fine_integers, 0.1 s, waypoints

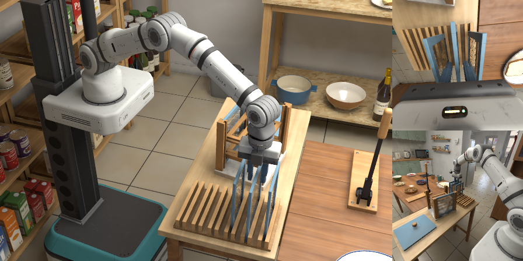R 727 -233 192, 0 0 -100, 99 11 0, 27. Camera 1003 -1265 1122, -33 74 -59, 91 41 0
72670,-23262,19187,20923,23384,-40,2734

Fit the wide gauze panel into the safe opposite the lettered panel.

72653,-23256,19209,20952,23384,33,0
